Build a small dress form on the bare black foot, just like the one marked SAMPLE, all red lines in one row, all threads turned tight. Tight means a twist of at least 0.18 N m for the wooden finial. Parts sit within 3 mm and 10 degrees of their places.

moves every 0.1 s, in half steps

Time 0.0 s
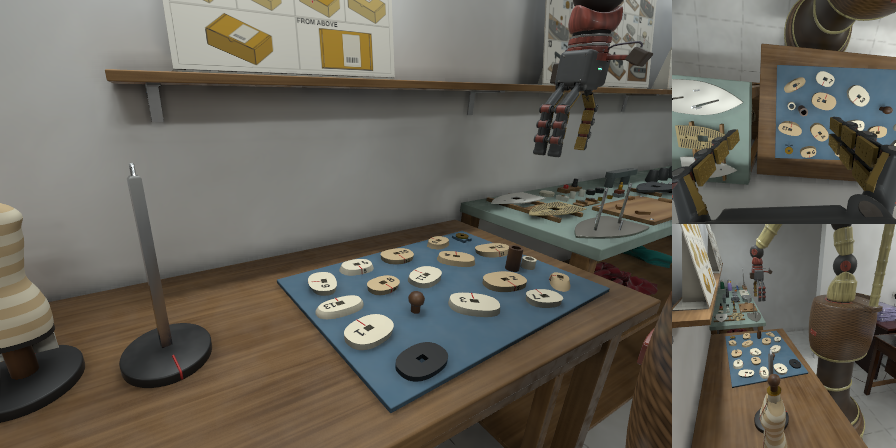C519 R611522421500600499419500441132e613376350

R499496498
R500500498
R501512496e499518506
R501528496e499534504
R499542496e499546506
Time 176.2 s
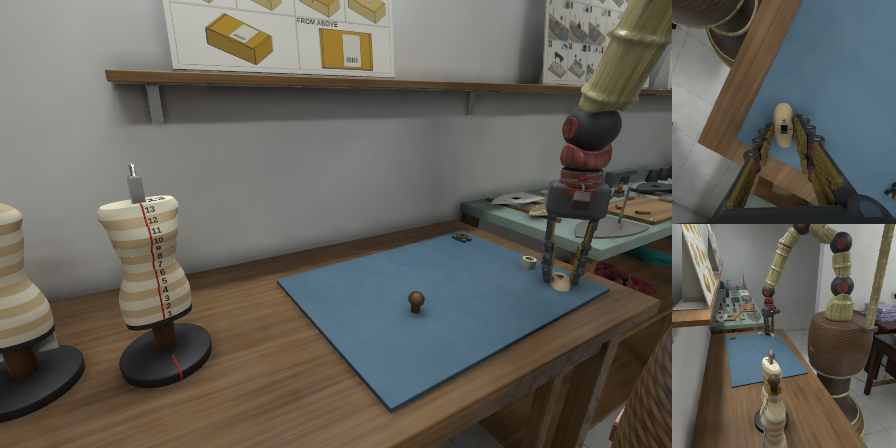C519 R612577403504600497411504545033e612415354

R456440486500480500500
R426438474500466500500
R403440467500456500500
R392442462500450500500
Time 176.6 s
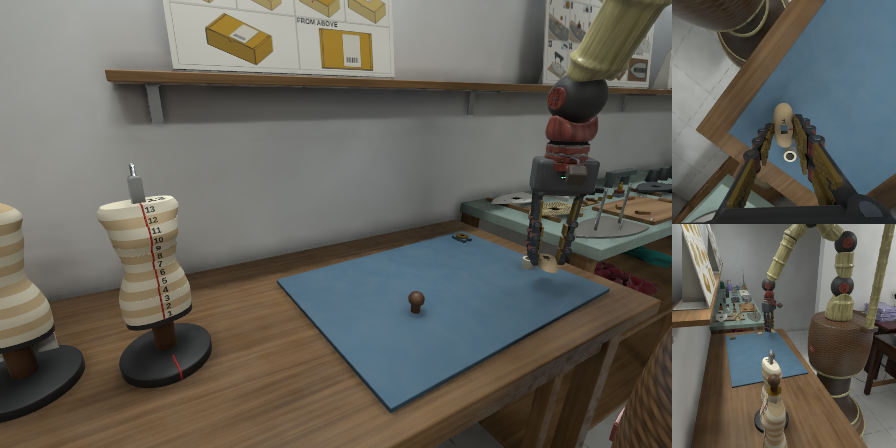C519 R598565399504600499403505524033e605407343

R387442463500448500500
R388444462498448501500
R388446462498448501500
R385446463498446501500
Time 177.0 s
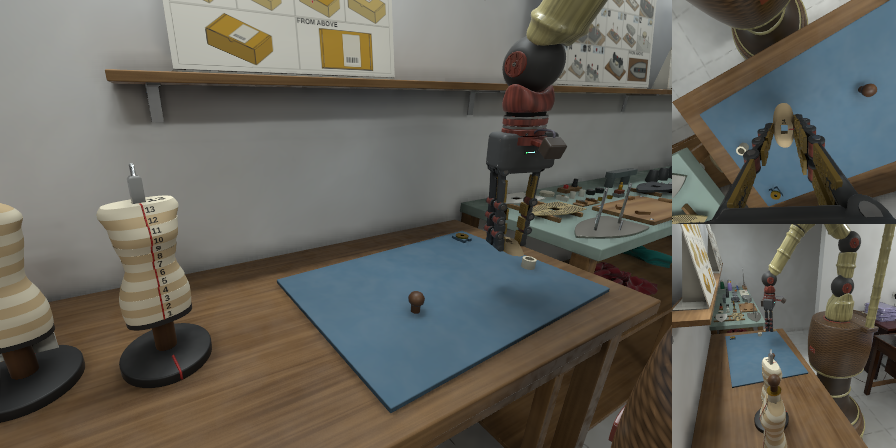C519 R574553391506600501401506486033e597401331

R385444463497446503500
R385444463497448503500
R388446462497448503500
R388448462498448501500
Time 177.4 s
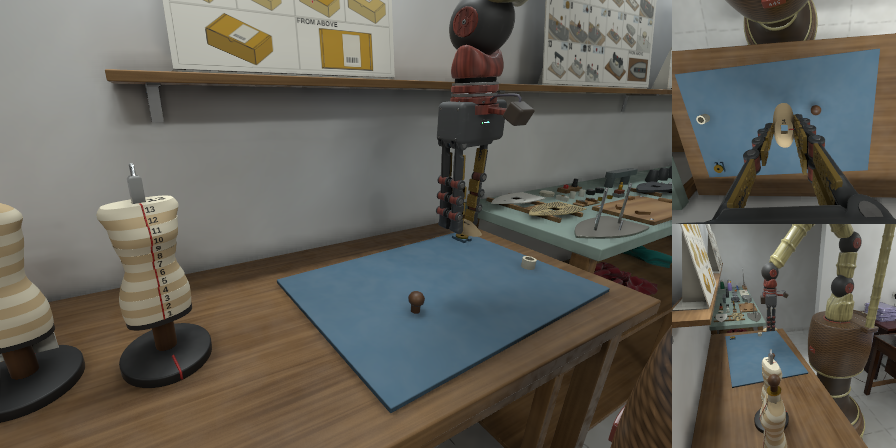C519 R549542384505600503414506449033e592398323

R388448462498446501500
R387446463500446502500
R387448463499446504500
R387448463497446503500
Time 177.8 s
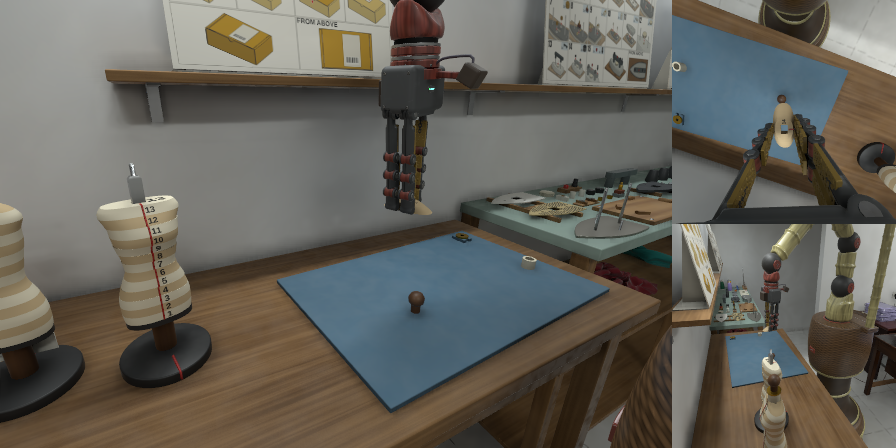C519 R525531376504600504441506420033e585397319

R387448463498446501500
R385448463498448501500
R385448463500448502500
R387448463500446502500
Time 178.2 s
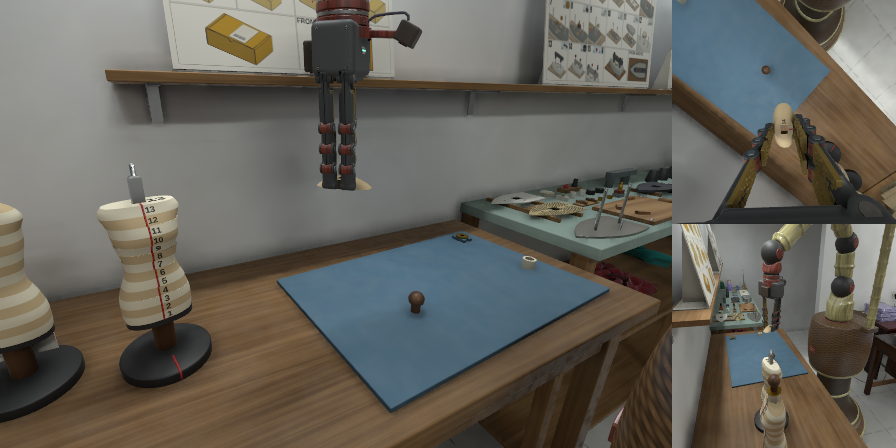C519 R500520369502600505476505403033e576398318

R390446462498446501500
R389446464498448501500
R387450463500448502500
R387456463500446502500
